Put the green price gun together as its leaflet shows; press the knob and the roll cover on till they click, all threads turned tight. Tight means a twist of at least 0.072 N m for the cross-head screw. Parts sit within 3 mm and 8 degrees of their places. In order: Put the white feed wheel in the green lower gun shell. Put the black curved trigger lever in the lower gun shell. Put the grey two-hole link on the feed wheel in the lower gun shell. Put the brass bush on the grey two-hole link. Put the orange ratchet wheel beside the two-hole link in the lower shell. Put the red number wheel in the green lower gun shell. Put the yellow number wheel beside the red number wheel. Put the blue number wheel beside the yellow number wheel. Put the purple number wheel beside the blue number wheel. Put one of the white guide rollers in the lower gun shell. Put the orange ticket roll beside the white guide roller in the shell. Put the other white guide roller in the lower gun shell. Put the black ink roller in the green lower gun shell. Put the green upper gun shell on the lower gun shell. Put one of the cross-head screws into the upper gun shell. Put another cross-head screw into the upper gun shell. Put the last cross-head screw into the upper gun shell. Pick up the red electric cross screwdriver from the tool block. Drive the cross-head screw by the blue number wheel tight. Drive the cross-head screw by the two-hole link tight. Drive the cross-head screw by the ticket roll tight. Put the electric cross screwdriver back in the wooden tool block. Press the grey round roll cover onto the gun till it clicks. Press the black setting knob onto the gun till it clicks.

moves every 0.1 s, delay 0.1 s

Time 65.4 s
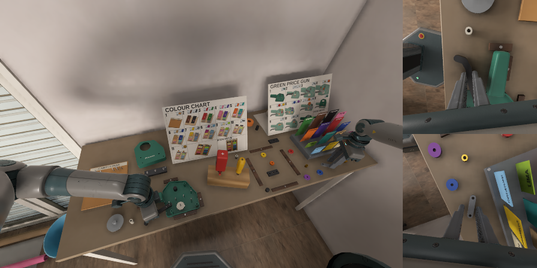C549 R663686363500600500522500597027e650574291 L450690304500600500456500590013e368600296

L499500499500500500510
L499500499500500500505
hold
hold
R499500499 L499497499
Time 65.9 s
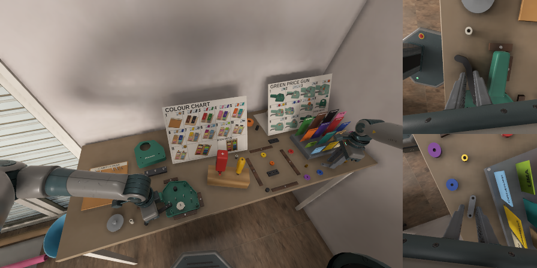C549 R663686363500600500522500597027e650574291 L450690304500600500456500590018e368600296

R498504501 L499486499
R497508503 L499473499
R497508502 L500462499
R498507501 L499459500e497478511
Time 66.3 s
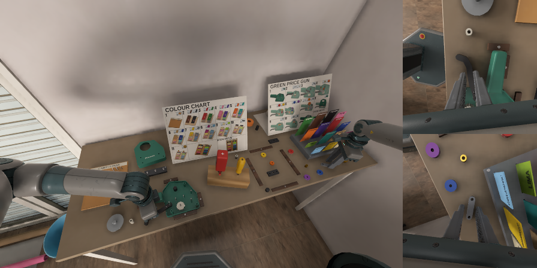C549 R663688364500600500522500597027e649576293 L450683304500600500456500590018e367597297

R498505499 L499466499
R499504499 L499475499
R499502499 L499486498
R499501499
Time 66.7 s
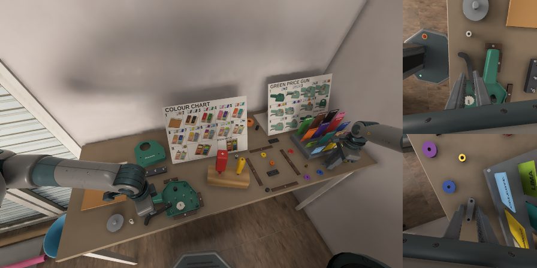C549 R662690364500600500522500597027e648577293 L450673304500600500456500590018e366592300

L499498499
hold
R500498499500500500473
hold
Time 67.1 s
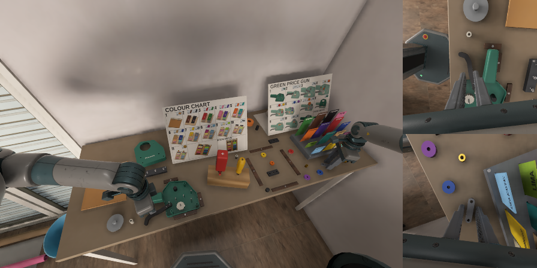C549 R662691364500600500522500597014e648577293 L450673304500600500456500590018e366591300

hold
hold
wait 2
R499485499 L499488503
R498471498 L500476510
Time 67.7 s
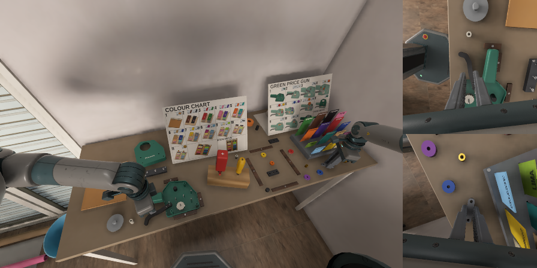C549 R662690364500600500522500597014e648577293 L450672304500600500456500590018e366591300

R491457496 L501463524
R480453491e516471481 L501457536
R463456485500500500500e516470479 L502454548
R447464478 L502454555
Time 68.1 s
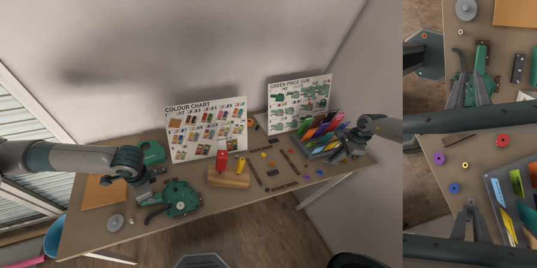C549 R657675362501600501522499597014e654567286 L451658315500600500456500590018e367581305

R433472473 L502456560
R427478471 L502459563
R425483470 L502463565500500500500
R424486471499499501500 L503467566
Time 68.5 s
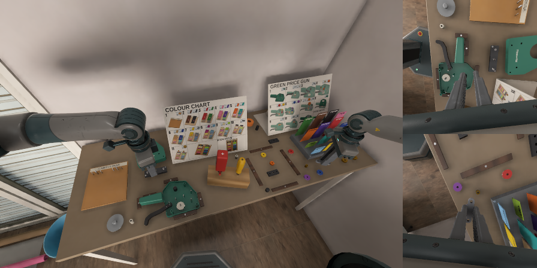C549 R635667353501600501522499598014e658562280 L452645336500600500456500590018e370571312

R423489471 L502475567e521479521
R422490471499498501500 L502485566
R422491471 L501499557
R422492472500498501500e489505524 L501511545
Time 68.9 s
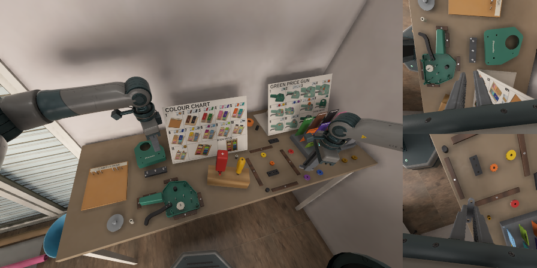C549 R609664344501600500521499598014e657563281 L453639359500600499456501590018e378565319

R422492472 L500517529
R422492473500498501500 L499517515
R422492473 L499512505
R422493474499498500500
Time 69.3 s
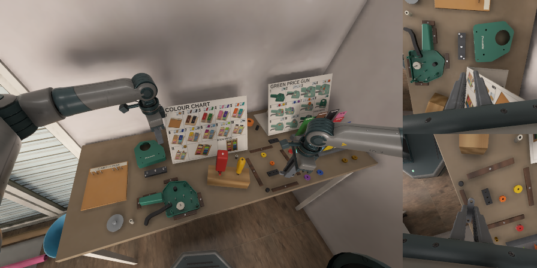C549 R583661334501600501519499598014e651566292 L453644366500600499456501590018e381568320

R421494475e462518553
R421495476500498500500e454519556 L499500499
R421496478500498501500e447520556
R421497478e440522555
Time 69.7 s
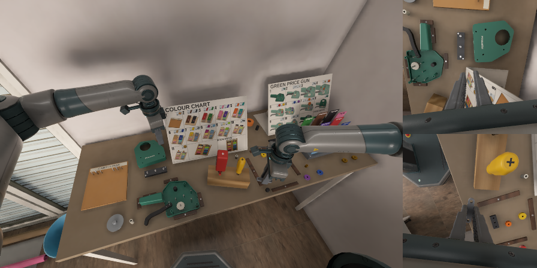C549 R557660326501600500517499599014e637573310 L453645366500600500456500590018e382568320

R421498480500498501500
R420499481500498500500
R420501482
R420503483500498500500e417523540
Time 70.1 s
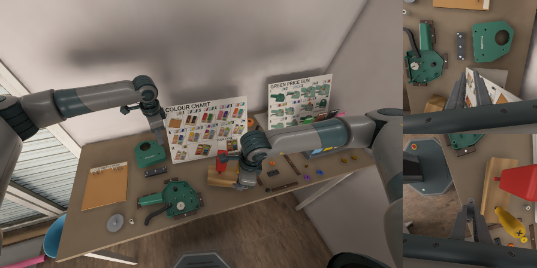C549 R530660320501600500515500599014e613581327 L453645366500600500456500590018e382568320

R420504485e416521533
R420506486500498501500e416520525
R421508487e418519518
R422511488500498501500
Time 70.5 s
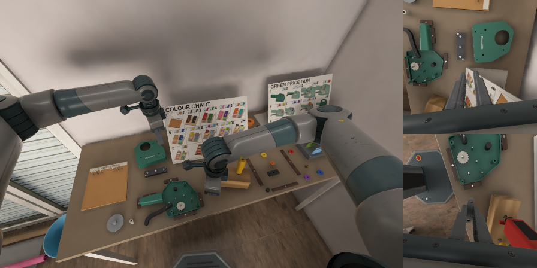C549 R503662315501600500513500599014e584588337 L453645366500600500456500590018e382568320

R423516489
R427521490501498501500
R440526492
R455529494
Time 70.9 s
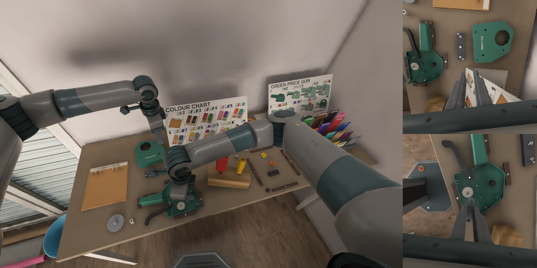C549 R478669312501600500511500599014e558595337 L453645366500600500456500590018e382568320

R473528496
R488523498
R497514500
R501506500500499501500
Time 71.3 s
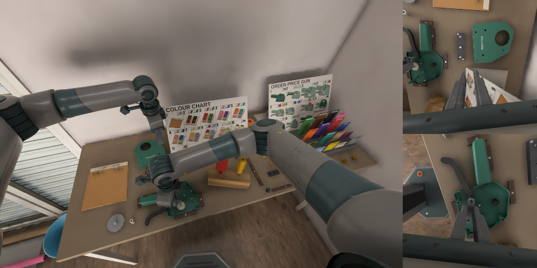C549 R471677311501600500511500599014e552600334 L453645366500600500456500590018e382568320

hold
R501500499
hold
hold
